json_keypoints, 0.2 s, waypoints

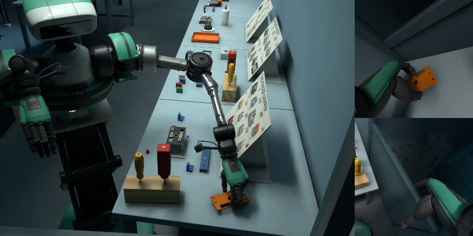R 358 -138 299, -1 0 -100, 100 1 -1, 96, tips 15 -12 123, 21 106 124, 4 106 125, -13 107 122, -28 104 102. L 581 374 33, 2 -1 -100, -99 12 -2, 50, tips 15 -15 124, 23 -79 125, 7 -81 125, -10 -42 56, -22 -38 54. Base. Camera 1209 -144 883, -74 37 -55, 45 89 0
{"right": {"points": [359.0, -137.8, 419.3, 300.4, -138.5, 299.6, 416.4, -137.7, 299.0], "thumb": [15.0, -12.0, 123.1], "index": [21.1, 105.7, 124.2], "middle": [4.0, 106.3, 125.3], "ring": [-12.5, 106.7, 121.6], "little": [-28.1, 104.4, 102.2]}, "left": {"points": [579.5, 375.6, 152.9, 546.8, 378.1, 32.3, 616.1, 369.8, 33.6], "thumb": [15.1, -15.1, 124.5], "index": [23.1, -78.8, 125.2], "middle": [6.6, -81.0, 125.3], "ring": [-10.0, -41.9, 56.4], "little": [-21.5, -38.2, 54.0]}, "base": [0.0, 0.0, 0.000]}

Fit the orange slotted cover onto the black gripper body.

{"right": {"points": [358.8, -138.2, 419.3, 300.2, -138.8, 299.6, 416.2, -138.0, 299.0]}, "left": {"points": [578.0, 374.1, 160.0, 552.8, 375.7, 39.5, 607.3, 369.2, 40.6], "thumb": [15.3, -29.0, 122.6], "index": [23.2, -73.3, 124.5], "middle": [6.6, -71.9, 123.2], "ring": [-10.4, -41.2, 56.6], "little": [-20.9, -38.4, 54.1]}, "base": [0.1, -0.1, 0.000]}
